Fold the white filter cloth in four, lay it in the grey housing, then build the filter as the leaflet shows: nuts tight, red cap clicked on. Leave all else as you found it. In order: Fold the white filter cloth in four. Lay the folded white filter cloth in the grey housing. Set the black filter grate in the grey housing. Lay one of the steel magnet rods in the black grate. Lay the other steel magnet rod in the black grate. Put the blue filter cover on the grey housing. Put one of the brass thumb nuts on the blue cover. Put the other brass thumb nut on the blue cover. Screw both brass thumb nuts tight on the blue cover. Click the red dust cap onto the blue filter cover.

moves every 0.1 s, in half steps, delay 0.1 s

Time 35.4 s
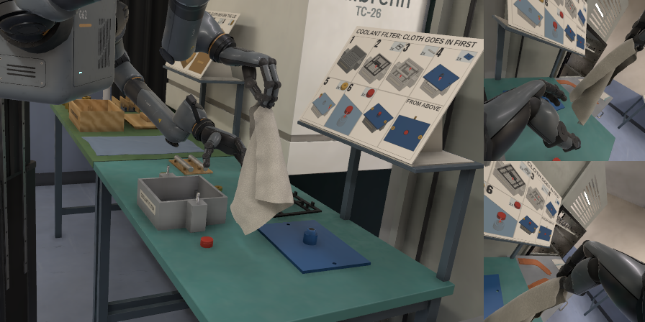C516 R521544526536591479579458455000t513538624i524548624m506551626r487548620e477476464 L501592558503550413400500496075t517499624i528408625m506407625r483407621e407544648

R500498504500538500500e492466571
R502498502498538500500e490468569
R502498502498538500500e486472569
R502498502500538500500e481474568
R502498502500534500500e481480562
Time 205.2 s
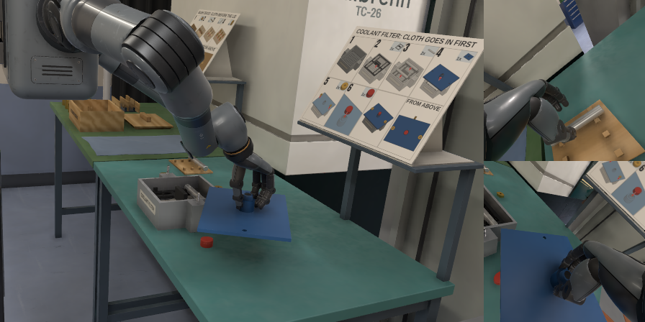C516 R517603529501600500574499567027t517522624i525567625m506565625r486559621e477516434 L475628711501600499411500454044t516483624i526423625m506423625r485423621e390537656

L498510500
hold
hold
hold
hold
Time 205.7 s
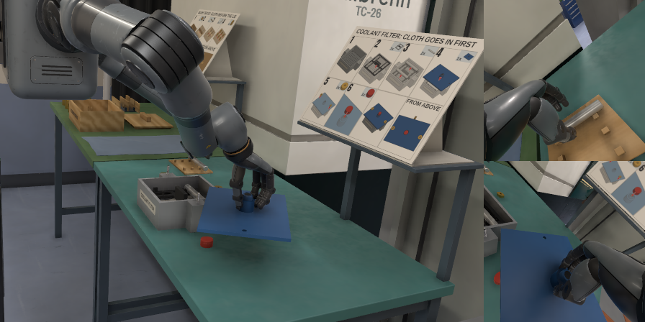C516 R517603529501600500574499567027t517522624i525567625m506565625r486559621e477516434 L475630712501600500411500454044t516483624i526423625m506423625r485423621e390538656

hold
L500502498t500494500i499505500m500505500r500505500
L500506498
L500510496i500505500m500505500r500505500
L498510496t501495499m500501500
L498510496500500502500t500499500m500501500r500501500
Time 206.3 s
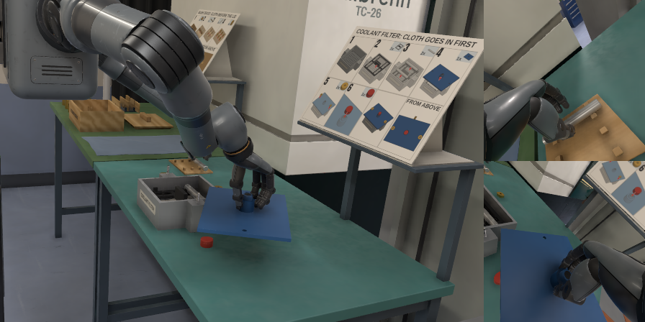C516 R517603529501600500574499567027t517522624i525567625m506565625r486559621e477516434 L475632711500600500411500454032t517477624i526429625m506428624r485429621e391539655

L498510496m500501500
L500510496500502500500
L498512498t500501500
L500510498
L500510498
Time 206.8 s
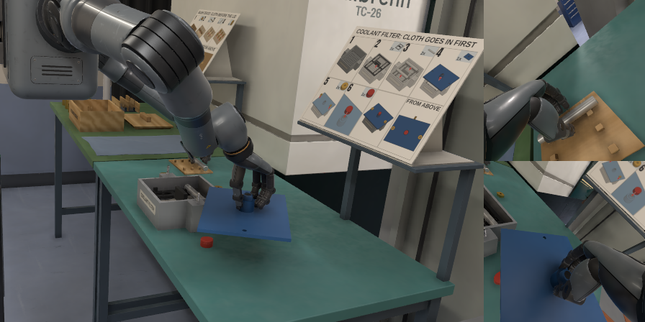C516 R517603529501600500574499567027t517522624i525567625m506565625r486559621e477516434 L475635710500600500411500455032t517478624i526429625m506429624r485429621e392540654

L498510500
L498512500
L500512500
L498500500
Lt500499500
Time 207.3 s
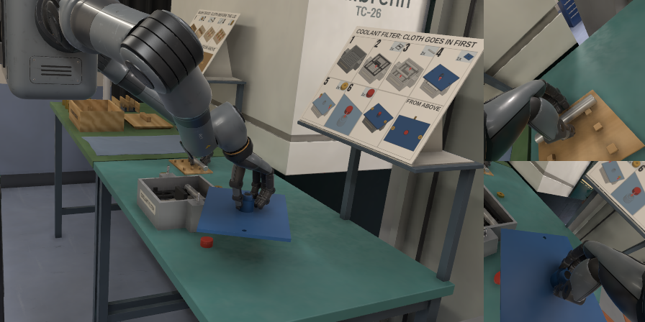C516 R516603529501600500574499567027t517522624i525567625m506565625r486559621e477516434 L475637710500600500411500455032t516478624i526429625m506429624r485429621e394542654

L500500502
hold
hold
Rt506532489
Lt500494500i499505500m500505500r500505500
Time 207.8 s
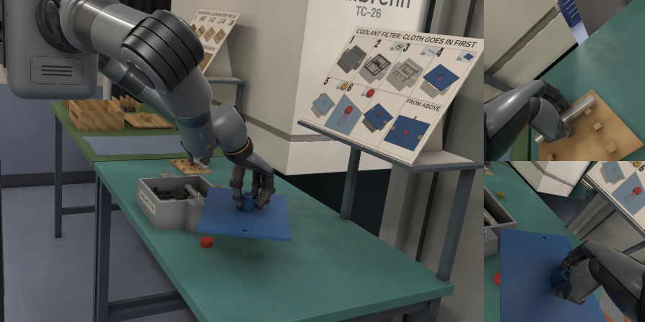C516 R517603529501600500574499567027t517522624i525567625m506565625r486559621e477516434 L475636710500600500411500455032t517478624i526429625m506429624r485429621e393541654

hold
Lt500494500i499506500m500505500r500505500
Lt500495500i499506500m500505500r500505500
Lt500495500i499506500m500505500r500505500
Lt500499500i499506500m500505500r500505500
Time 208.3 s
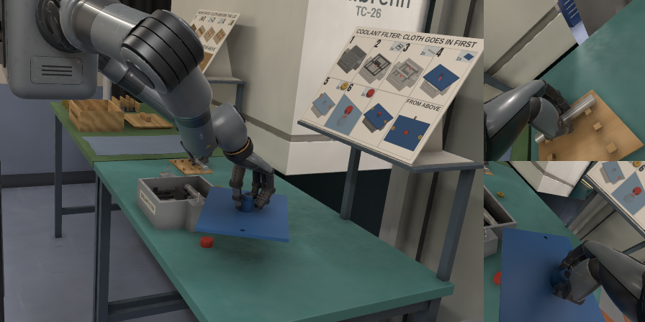C516 R517603529501600500574499567027t518522624i525567625m506565625r486559621e477516434 L475636710500600500411500455018t516471624i525437625m506437625r486437621e393541654

Li500501499m500505500r500505500
Lt501490497i500505498m500501499r501506500
Lt502482495i499508497m500502498r500504499
Lt503476492i499511496m500503497
Lm500504498r500504498
